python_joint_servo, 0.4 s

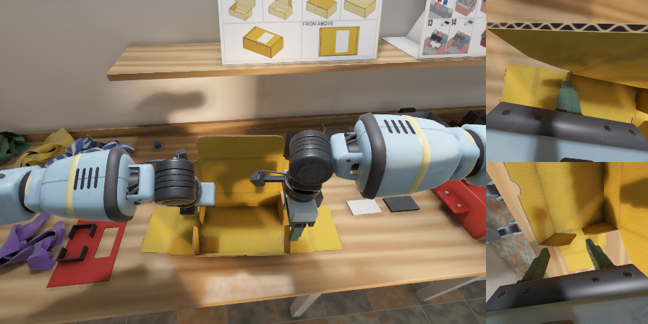R joints 110 32 -102 112 84 -78 -11, 425 -113 109, 0 0 -100, 100 2 0, 69. L joints 96 34 -94 113 48 -80 84, 495 118 83, 43 -1 -90, -1 -100 1, 0. Torso joints 453. Base. Head 0 46. Camera 164 0 571, 70 0 -71, 0 -100 0
right.servo_j([1.921, 0.558, -1.785, 1.949, 1.474, -1.370, -0.187])
right.gripper.move(0.069)
left.servo_j([1.672, 0.598, -1.640, 1.977, 0.846, -1.391, 1.463])
left.gripper.move(0.000)
torso.move(0.453)
base.move(0.000, 0.000, 0.000)
head.move(-0.001, 0.795)

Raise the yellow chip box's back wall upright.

right.servo_j([1.913, 0.562, -1.787, 1.937, 1.477, -1.365, -0.265])
left.servo_j([1.659, 0.591, -1.650, 1.950, 0.836, -1.374, 1.456])
